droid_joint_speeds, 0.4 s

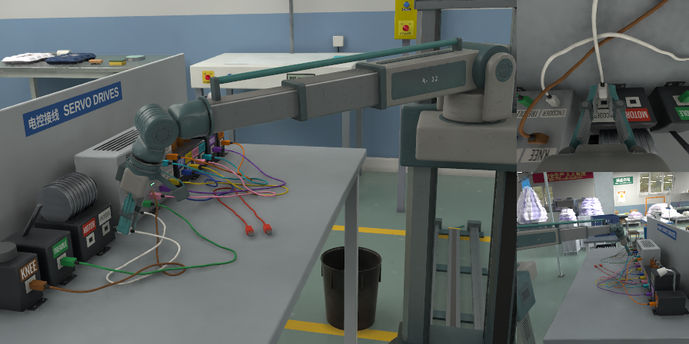R joints 47 87 179 179 -16 -71 46, 605 -684 53, 0 -38 -93, 100 0 0, 14. Torso joints 634. Base. Camera 1701 -56 537, -91 -28 -30, -28 96 -4

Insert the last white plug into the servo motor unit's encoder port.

[0.01, 0.00, 0.007, 0.007, 0.00, 0.00, -0.01, 1.00, 0.000, 0.000, 0.000, 0.000]
